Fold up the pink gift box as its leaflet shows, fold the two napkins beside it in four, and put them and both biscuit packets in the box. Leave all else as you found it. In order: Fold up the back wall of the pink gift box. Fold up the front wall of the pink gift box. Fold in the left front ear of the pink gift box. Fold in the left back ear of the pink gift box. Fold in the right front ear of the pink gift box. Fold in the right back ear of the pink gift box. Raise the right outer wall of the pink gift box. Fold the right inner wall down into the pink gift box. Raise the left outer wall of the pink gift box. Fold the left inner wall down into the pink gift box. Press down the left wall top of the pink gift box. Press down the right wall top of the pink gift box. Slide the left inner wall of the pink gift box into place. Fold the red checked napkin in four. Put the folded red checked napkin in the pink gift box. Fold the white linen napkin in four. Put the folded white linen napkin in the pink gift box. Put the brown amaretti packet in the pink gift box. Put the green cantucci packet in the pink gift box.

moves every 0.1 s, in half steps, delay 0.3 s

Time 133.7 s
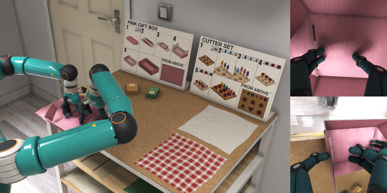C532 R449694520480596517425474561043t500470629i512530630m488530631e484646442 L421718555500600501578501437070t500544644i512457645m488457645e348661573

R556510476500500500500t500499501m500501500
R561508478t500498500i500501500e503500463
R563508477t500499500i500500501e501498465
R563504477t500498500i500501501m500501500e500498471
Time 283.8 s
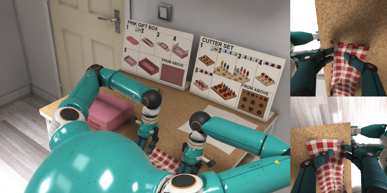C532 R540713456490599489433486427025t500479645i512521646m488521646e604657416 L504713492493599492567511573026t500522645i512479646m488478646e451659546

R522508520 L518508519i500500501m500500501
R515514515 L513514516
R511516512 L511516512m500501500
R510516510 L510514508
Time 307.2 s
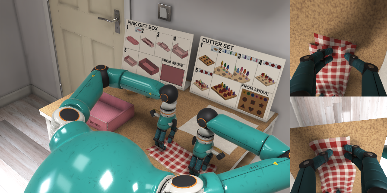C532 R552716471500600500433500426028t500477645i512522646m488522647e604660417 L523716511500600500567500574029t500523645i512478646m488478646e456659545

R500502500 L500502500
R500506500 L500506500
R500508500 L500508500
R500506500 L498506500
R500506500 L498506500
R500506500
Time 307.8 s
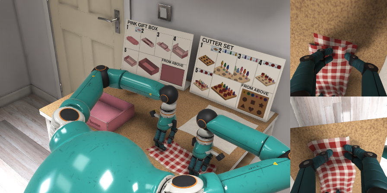C532 R552717471500600500432500426028t500477645i512522646m488522647e604661417 L523717511500600500567500574029t500523645i512478646m488478646e456659545

L500504500
R500502500
hold
hold
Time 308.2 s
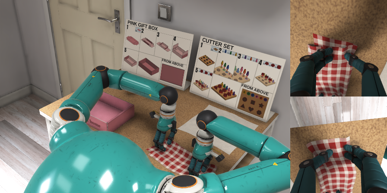C532 R552718471500600500433500426028t500477645i512521646m488522646e604661417 L523718511500600500567500574029t500523645i512478646m488478646e456660545

R498502500500502500500 L500502502500502500500
R496502501500504500500 L503502504500504500500
R494502499500506500500t500501500 L503502505500506500500
R492502500500506500500i500501501 L501502506500506500500t500500501
R492502500500506500500i500502501 L501502506500506500500
R492500500500506500500 L502500508500508500500t500500501i500501501
R492502500498506500500 L504502507500506500500
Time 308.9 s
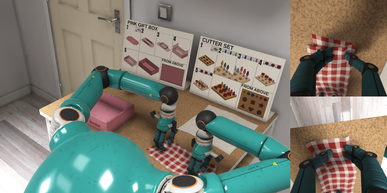C532 R551718471500600500430500428028t500476645i512521646m488522646e604662417 L523718511500600500569500572029t500523645i512478646m488478646e456660545

R494502499500506500500 L503502505500506500500
R496500499500506500500 L501502504t500502500i500501500
Ri500503501 L501502504500502500500
hold
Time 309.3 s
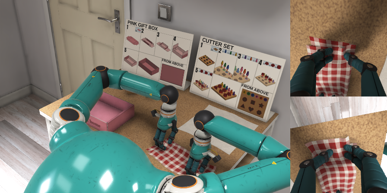C532 R550718471500600500427500431027t500477645i512521646m488522646e603662419 L524718512500600500573500569027t500522646i512478647m488478646e456660545

hold
hold
R500504500 L500504500i500501499
R500508500 L500508500
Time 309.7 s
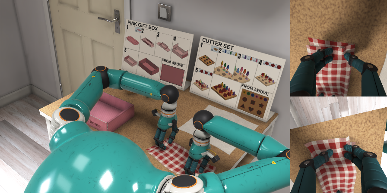C532 R549718471500600500425499433027t500477645i512522647m488522646e603662419 L524718513500600500574500567028t500523646i512478647m488478646e456660545

R500510500 L500510502
Ri500503501
R500510502t500499500 L500510500
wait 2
Rm500501501 Li500500501
Lt500502501
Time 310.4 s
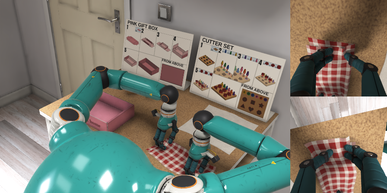C532 R549718471500600500425500433028t500477645i512522646m488522646e603662419 L524718513500600500574499567028t500523645i512478646m488478646e456661545

Rt500499501
Lm500501501
R498510500 L500510502498502500500
R496510501500502500500i500503502 L501510504498504500500
R494510501500504500500 L501510506500504500500t500501501
R493508504500504500500m500502501 L500508508500504500500
R491508504500504500500 L500508510500504500500
R491508504500504500500 L500510510500504502500
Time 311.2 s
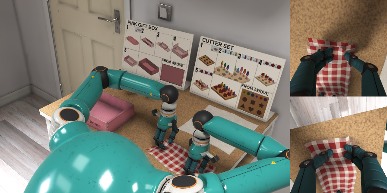C532 R549718471500600500425500434028t500477646i512521646m488521646e603662419 L524718513500600500575500566028t500523645i512478647m488478647e456661545

R492510502500504500500 L500508508500504502500t500503501
R492508502500504502500 L500508508500504500500t500504501
Rt500501500i500505502m500503501 L498510511
Lt500505501
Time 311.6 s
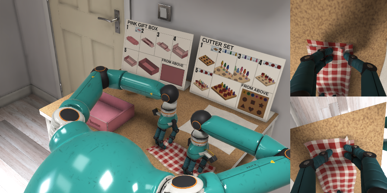C532 R548718471500600500423500437028t500476646i512521647m488521647e603662421 L524718514500600500577500564026t500521645i512478647m488478647e455661545

R496508501498500500500t500502499i500506501 L499508506
Lm500499500
Rm500503500 Lt500506501
R498508500t500502500
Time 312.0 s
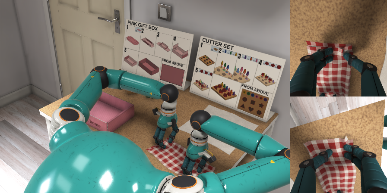C532 R547718471500600500422500438029t500475646i512521647m488521647e602662421 L524718514500600499578500563026t500521645i512478647m488479647e455661545

Rt500501500i500506502 Li500499500m500499500
Rm500503501 Lt500506501
Rm500503501
R498508500 Lm500499500
R498506500 L499506506t500506502
R498500500t500500501 L501500506
R496498503t500500501 L502498508t500506502
R496500503t500499500m500501500 L502500510
R496502503m500498500 L502502510
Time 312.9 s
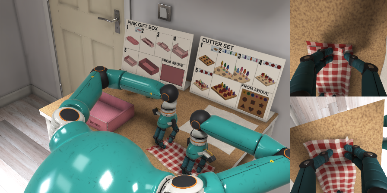C532 R547718471500600500422500438028t500477645i512522646m488522646e602662421 L524718514500600499578500563027t500522645i512478646m488478646e455661545

R495502503i500501500 L502502508
R495502503 L502502510t500502500
R495502503i500500499 L502502510
R496502503i500499500 L503502505t500501500
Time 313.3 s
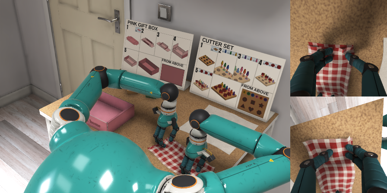C532 R546718472500600499422499438031t500477646i512525648m488524647e602662422 L524718516500600500578500563031t500526646i512478647m488478646e454661545

Ri500499500 L502500502i500501500
Ri500499500 Lt500498500i500502500m500501500
Ri500498500 Lt500494498i500504499m500504499
Lt500492498i500505499m500505499
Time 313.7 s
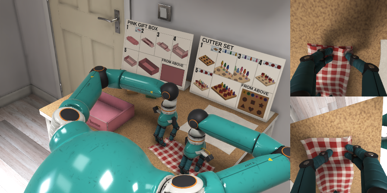C532 R545718472500600499422499438030t500476646i512525647m488522647e601662423 L524718518500600500578500563031t500526646i512477647m488478646e454661545

Ri500497499m500499499
Lt500498500i500502500m500502500
Lt500504501i500496501m500496501
Rm500501500
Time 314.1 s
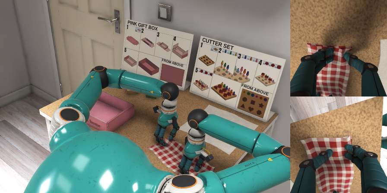C532 R545718472500600499422499438030t500476646i512524647m488522647e601662423 L524718518500600500578500563023t500521644i512481646m488481646e454661545

R500492500502504500500 L500492500500504500500t500504501
R500478500502510500500 L500478502500510500500
R500474500502514500500 L500474502500514500500
R500482500502516500500i500501500 L500482500500516500500i500499500
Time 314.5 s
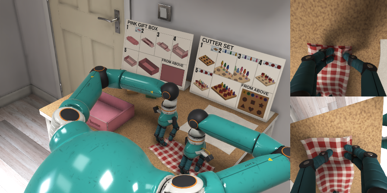C532 R545718472500600499422499438028t500477645i512522646m488521646e601662423 L524718518500600500578500563025t500521645i512480646m488480646e454661545

R500490500504516499500 L500492500500516500500
R498494500504516499500 L500496500498518500500
R498494500504520499500 L502496498498520500500
R498496502504522501500 L502496498498522500500t500501500m500499500
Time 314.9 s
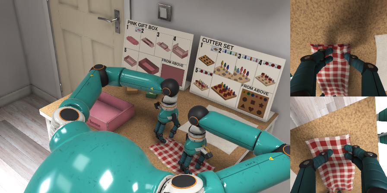C532 R545714472500600501416501446028t500477645i512522646m488522646e602660423 L524713518500600500584500555028t500523645i512478647m488478647e454659545

R496496503504524501500 L504494497498524500500
R496496501504526499500t500499500m500501500 L504494497500526500500
R495494503504528499500 L505496497500528500500t500501500i500499500m500499500
R493496504504530499500 L507496495498530500500
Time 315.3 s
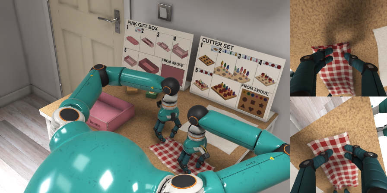C532 R545713473501600505409503458029t500477645i512523646m488522646e602659422 L525713518500600499591501542028t500523645i512478647m488478647e455658545

R491496506506530499500 L509496494498532500500
R489496506506532499500t500499500i500501500m500501500 L511496494498534500500t500501500i500499500
R487496507506534499500 L513496491498534500500m500499500
R487496509506536499500i500502500e493490516 L514496489498534500500
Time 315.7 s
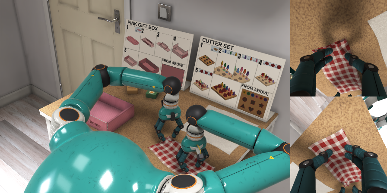C532 R544711473502600507402504478030t500476646i512523646m488523646e601658423 L526711517499600498598501522030t500524645i512477647m488477647e456659545

R485496509506536499500i500501500e491486518 L516496489498536500500i500499500
R482496510506536501500t500499500i500501500m500501500e488496523 L518498486498536500500
R480498512508536498500e487500527 L520498486498536500500t500501500
R480498514508534498500i500501500e482494530 L522498485498536500500
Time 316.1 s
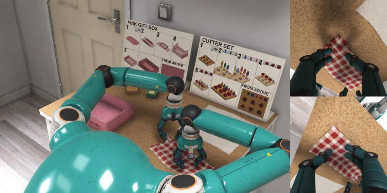C532 R541711475505599511400505504032t500475646i512524646m488524646e600657426 L528710515498600497600502496032t500525645i512476647m488476647e460659544

R480498514506534499500 L522498485498534498500m500499500
R480500512506532499500 L519500484498532498500
R478500513506530499500 L521500484498530500500
R478500513504528501500t500499500m500501500 L522500485500528500500i500499500
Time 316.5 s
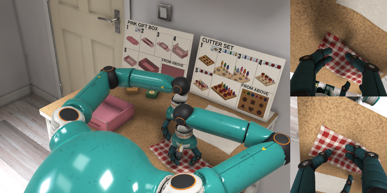C532 R537710478509598515405505531033t500474646i512524646m488524646e597656432 L533710512497600496595502469033t500526645i512476647m488476647e465659542

R480498514504526501500 L520500486500526500500t500501500
R482498514504524499500 L520498486498524500500
R482500512504522499500 L518500486498522500500
R484500509504520499500i500501500 L516500489500520498500m500499500
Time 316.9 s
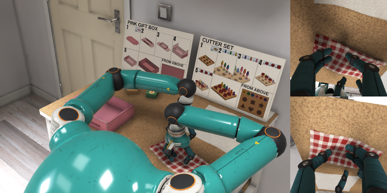C532 R532710480513598516415503552034t500474646i512525646m488525646e592656439 L537710508496600496585501448034t500526645i512475647m488475647e471660540

R485500509504518499500 L516500489500518498500
R485500509504516499500 L516500489498516500500
R485500509504514499500 L514500489498514500500
R485500509502514500500 L512500489500514500500
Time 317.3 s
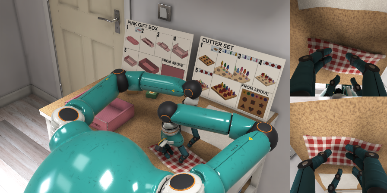C532 R529710483516597516425501566035t500473646i512525646m488525646e588655444 L541710506495600496575501434035t500527645i512475647m488475647e475660537

R489500506502510500500 L511500492500510500500
hold
L500500500500502500500
hold
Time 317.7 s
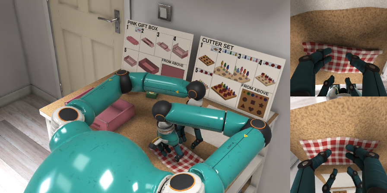C532 R526710485519597517433500575035t500473646i512526646m488525646e584655448 L544710503495600496567500426035t500527645i512475647m488474647e479660535

hold
R502500502500502502500 L499502496
R502500502500506502500 L496504493
R503502504500508502500 L492506489
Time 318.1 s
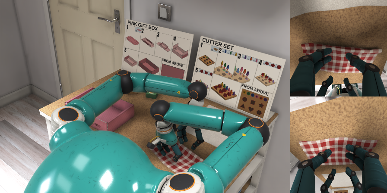C532 R525710485519597517434500576035t500473646i512526646m488525646e584655449 L545710503494600496565501424036t500527645i512475647m488474647e480660535

R503504504501510504500 L489508488502502498500
R503508504501514506500 L489512488
R503510504501516506500 L489516488502502498500
R503514504501516506500 L492518489
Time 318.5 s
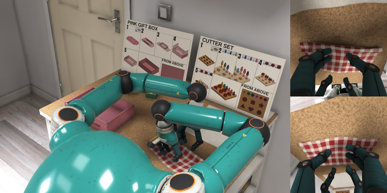C532 R525710486518597516437499578035t500473646i512526646m488525646e584655448 L544710501494600496565501424036t500527645i512475647m488474647e479660535

R502518502501516506500 L494518491
R502518502501514504500 L497518495502502498500
R502518500501512504500 L499516496
R500518500500508502500 L498514500
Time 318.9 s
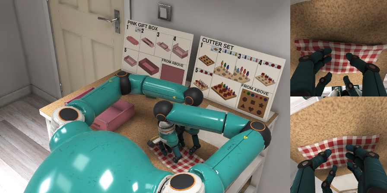C532 R526712486516598515446496584035t500473646i512526646m488525646e585658447 L542714499496600497564500423036t500527645i512475647m488474647e478662536

R500520500500504502500 L500514500
R500516500 L500510500
R500506500500500500500
R500502500
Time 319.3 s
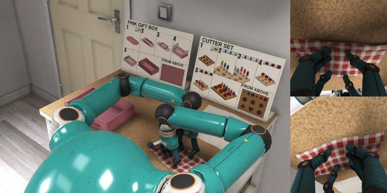C532 R526716486515598514454494589035t500473646i512526646m488525646e586661447 L541717498497600498563500423036t500527645i512475647m488474647e478664536

hold
Li500499500
hold
R500500500
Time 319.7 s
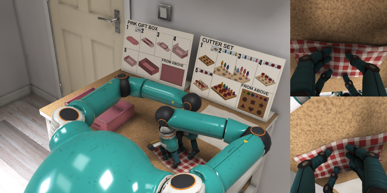C532 R526718487514598514455494589035t500473645i512526646m488525646e586662447 L542718498497600498563501423036t500527645i512474646m488474647e478665536

R502500502 L502502502
R505502505 L505502505
R507500507t500499500 L507502507
R509500506 L509502506
R509500506 L509502506
R507500507 L508502509
R507502507 L508502509
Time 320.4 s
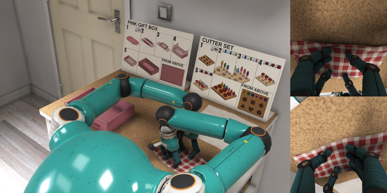C532 R527718487514598514455494589035t500473645i512526646m488525646e586662446 L542718499497600498563500423036t500527645i512474646m488474647e478665536

R509502506 L510502508i500499501
R510502508t500501500 L509502506
R510502508 L509502506
R509502506 L508502509
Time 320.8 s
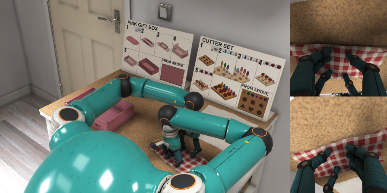C532 R529718489514598514455494589036t500473645i512526646m488525646e587662446 L544718500497600498563500423036t500527645i512474646m488474647e479665535

R509500506 L510502508
R507500507
L505502503
hold
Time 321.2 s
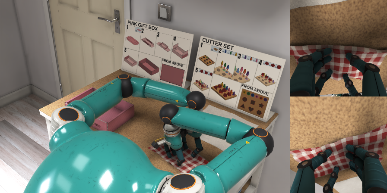C532 R530718490514598514455494589035t500473645i512526646m488525646e588662445 L546718501497600498563500423036t500527645i512474647m488474647e480664535

hold
hold
R500492500 L500500500
R500486500t500499500 L500496500
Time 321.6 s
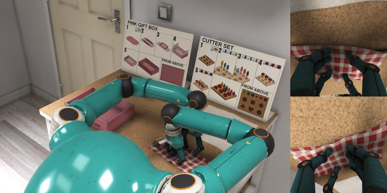C532 R531718491514598514455494589035t500473645i512526646m488525646e588662445 L547718502497600498563501423036t500527645i512474647m488474647e480664534

R500486500 L500494502
R497490496 L500492502
R491494494 L500492500i500501500
R484498489 L500492500
R478502484 L502494502
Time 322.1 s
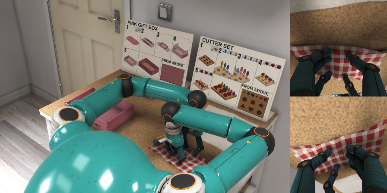C532 R531716491514598514455494589036t500473645i512526646m488525646e588661445 L547717502497600498563500423036t500527645i512474647m488474647e480664535

R476502480t500501500
R478504482 L504498501
R483502485 L505498503
R490502492
